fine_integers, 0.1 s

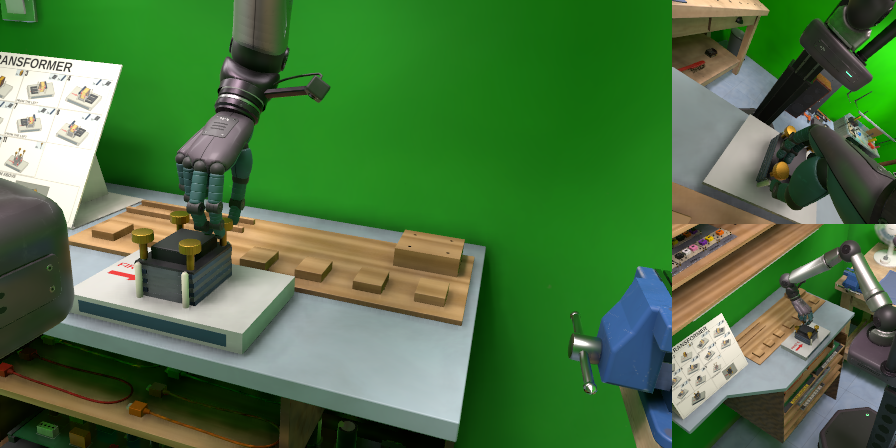R 487 1 110, 1 0 -100, -100 5 -1, 30, tips 15 24 124, 24 70 125, 7 70 125, -10 40 66, -21 39 59. Base. Camera -103 -341 361, 89 29 -34, 33 -94 6
48735,51,11023,-21550,22731,-93,3044,1492,2426,12408,2367,6967,12547,669,6972,12497,-967,4001,6605,-2099,3870,5927,0,0,0

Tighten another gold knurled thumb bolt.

48783,329,11062,-26107,17462,-38,3066,1482,2440,12408,2368,6962,12549,670,6969,12493,-972,4011,6565,-2072,3872,5927,17,-3,-1
